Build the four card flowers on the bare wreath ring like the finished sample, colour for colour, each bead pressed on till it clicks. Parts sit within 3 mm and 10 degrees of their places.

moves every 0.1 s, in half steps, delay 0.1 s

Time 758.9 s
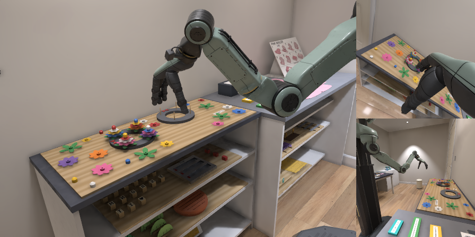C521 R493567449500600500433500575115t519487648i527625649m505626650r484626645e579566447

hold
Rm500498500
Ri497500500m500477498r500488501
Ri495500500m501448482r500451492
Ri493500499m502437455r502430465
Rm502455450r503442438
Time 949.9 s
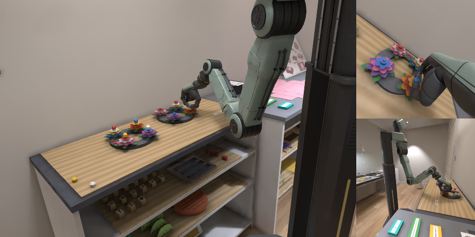C521 R512615576495600506435492575004t522540627i524571630m508554576r486552567e561602482

R494464487
R475466457500498500500t500499499i500500499
R457484425500496500500t500496500i499505500m500499505r500498505
R447496410500494500500t500496501m500500507r500499506
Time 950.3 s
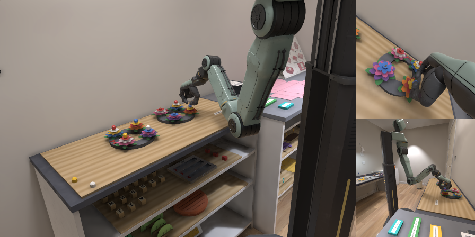C521 R511610574495600505435493575005t522539627i524572630m508554576r486552568e560602481

R446498408499494498500m500500507r500499506
R446498408499494498500m500500507r500499506
R446500408498494501500m500499506r500498505
R446502408498494501500m500500503r500499504
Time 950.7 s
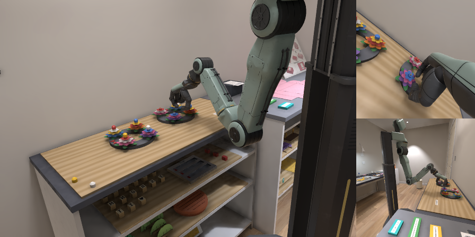C521 R498609552496600506431493572011t522535628i523577630m508553585r486550576e559605470

R447500410498494501500t501500501m500500502
R447500410498494501500
R447500410500492500500i500501500
R446500408500492500500m500500501
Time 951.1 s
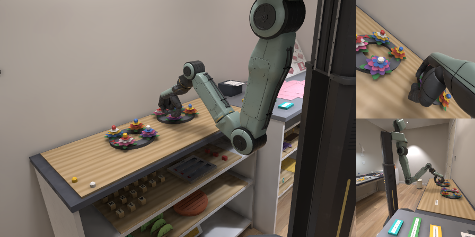C521 R487609532495600505428493569011t522535629i523577630m508553589r486549579e559607460

R446500408498492501500
R447500410498492501500
R447500410498494501500
R447500410498494501500
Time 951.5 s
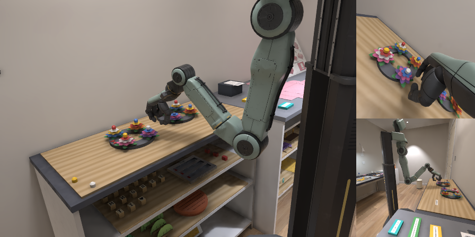C521 R476609514495600505425493566011t523535629i523578630m508553589r486549579e560607455

R447500410497492500500
R446500408497492500500
R444500410498492501500
R447500410498492501500
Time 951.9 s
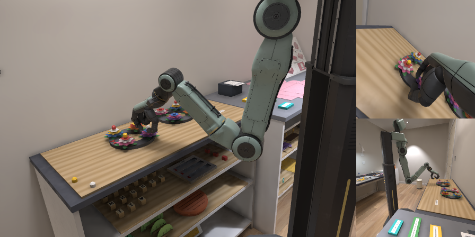C521 R463609491495600505421493561011t523535629i523578630m508553589r486549579e556607452

R447500410498492501500
R447500410498492501500
R447500410500494500500
R447500410500494500500
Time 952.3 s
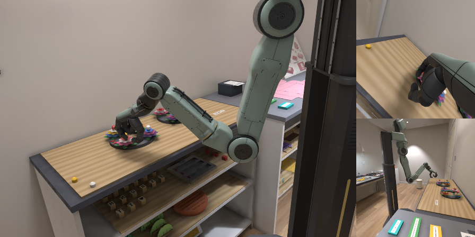C521 R451609471494600504418493557011t523535629i523578630m508553589r486549579e550606449

R446500408498494501500
R446500408498494501500
R447502410498492501500
R448512412
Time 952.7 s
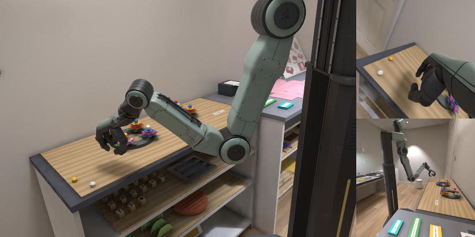C521 R439609451495600504416493554011t523535629i523578630m508553589r486549579e540603443

R453522418498494501500
R466534441
R480540468498496501500
R491528487
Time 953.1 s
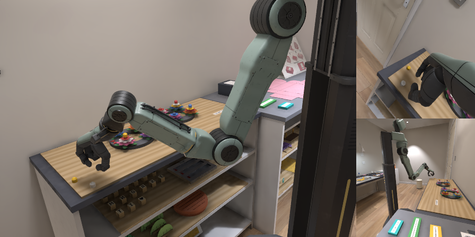C521 R430612435494600504414493550011t523535629i523578630m508553589r486549579e534601437

hold
hold
hold
R496514498
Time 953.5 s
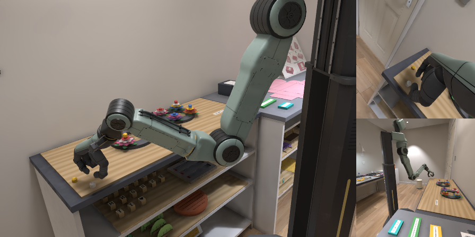C521 R428617432494600503413493549011t523535629i523578630m508553590r486549579e535601437

R492530496
R492538496
R497540500
R500530500
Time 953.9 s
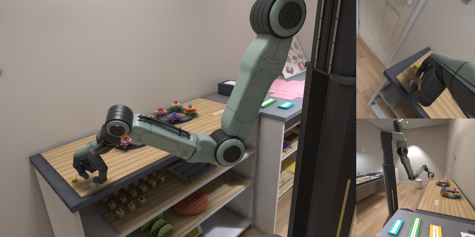C521 R427623431494600503413493549011t523535629i523578630m508553590r486549579e535601437

R500516500
R500506500
hold
hold
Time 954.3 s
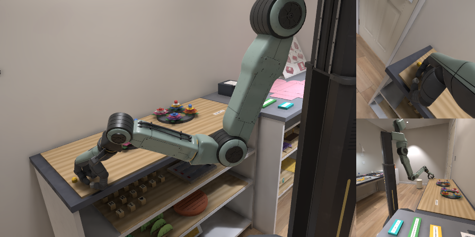C521 R427627431494600503413493549011t523535629i523578630m508553590r486549579e537602438

Rt499503500i500497500
Rt499505500i500496500
Ri501496500
Rt500502500i500495500
Rt500498500i500498500
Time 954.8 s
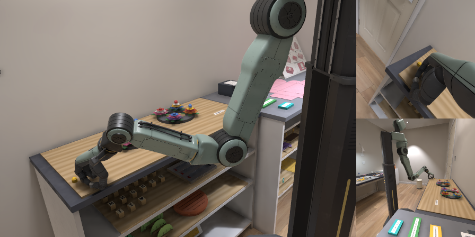C521 R427627431494600503413493549006t522539629i524575630m508553589r486549579e537602438

Rt501499499i500498499m500500499
Rt501504497i501496497m500500496r500500496
Rt501507496i501494496
Ri501495497m500500496
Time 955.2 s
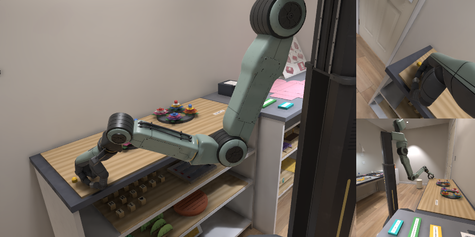C521 R427627431494600503413493549005t522538628i524572630m508553588r486549578e537602438

Rt501507498i501493498m500500496r500500497
Rm500500496r500500497
Rm500500496r500500497
Rt501508497i501493497m500500496r500501497
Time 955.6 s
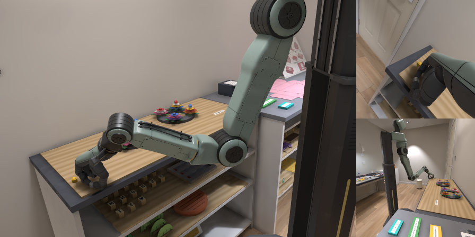C521 R427627431494600503413493549003t522540627i524571629m508553583r486549574e537602438

R500490500m500500496r500501497
R501474502
R506454513i501492497m500501497r500501497
R516432530500502500500
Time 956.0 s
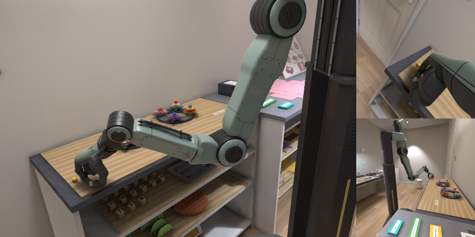C521 R427625431494600503413493549003t522540627i524571630m508553578r486550570e536602438

R528430554
R539446577500504500500r500501499
R547466592
R549478595500504497500
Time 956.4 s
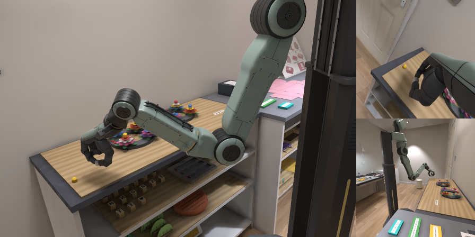C521 R433611442493600503414493551004t522540628i524571630m508554576r486551568e537602441

R550488597
R550496597502504499500
R551500598
R550500597500504500500
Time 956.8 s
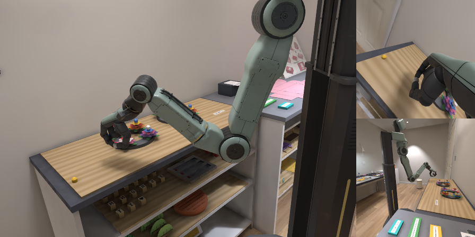C521 R444608463494600503415493553004t522540628i524571630m508554576r486551567e544605447

R549500598500504500500
R549500598502504499500
R550500597502504499500
R550500597502504499500
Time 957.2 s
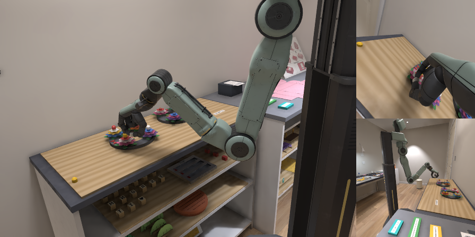C521 R455608485494600503417493555004t522540628i524571630m508554576r486551567e551606452

R550500597502504499500
R549500595502504499500
R549500595502504499500
R550500597502504499500
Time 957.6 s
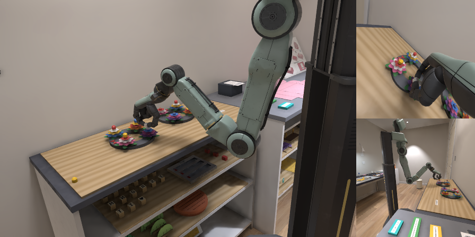C521 R466608506494600503418494557004t522540628i524571630m508554576r486551567e554606457

R550500597501504502500
R550500597501504502500
R550500597502504499500
R548500596502504499500
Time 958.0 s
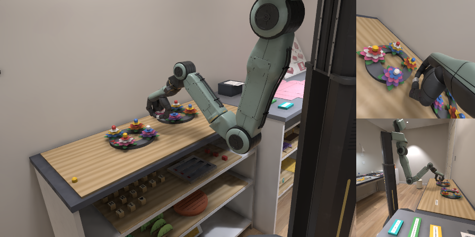C521 R477608528494600503419493559004t522540628i524571630m508554576r486551567e555606464

R549502595502504499500
R549504595502504499500
R542508581
R530514557
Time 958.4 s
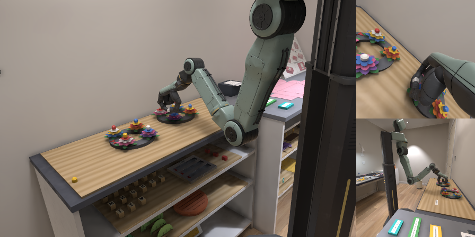C521 R487608547494600504421493561004t522540628i524571630m508554576r486551567e555603473

R517514532
hold
R500502500
hold
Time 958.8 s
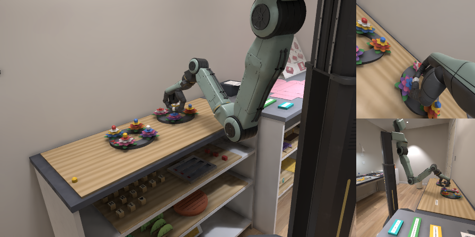C521 R492611558494600504421493561004t522540628i524571630m508554576r486551567e556602477

R500500500500502500500
hold
hold
R499502498t501507498
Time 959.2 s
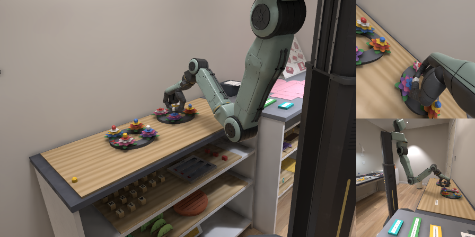C521 R492611558494600504422493562004t522540628i524571630m508554576r486551567e556603477

R500506500
R500508500
R500508500
R500508500
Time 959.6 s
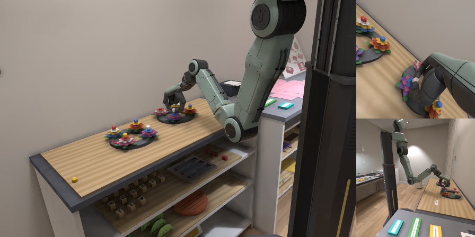C521 R492612558495600504422493562004t522539628i524571630m508554576r486551567e556603476

R500508500
R500508500
R500508500
R502506499
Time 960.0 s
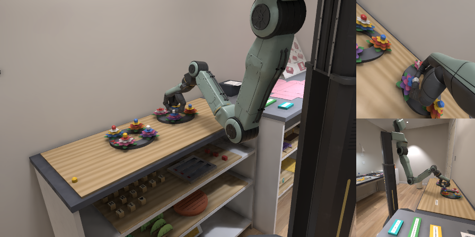C521 R492614558495600504422493562004t522539628i524571630m508554576r486551567e556603476

hold
hold
R500508500t501509497i502491495
R500512500t501512496i502489494
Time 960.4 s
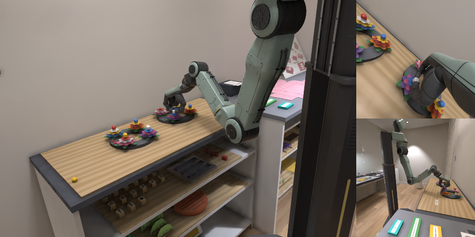C521 R492614558494600504422493562004t522540628i524571630m508554576r486551567e557603475

R502514499t501512495
R502518499i502488494
Rt502511496
hold
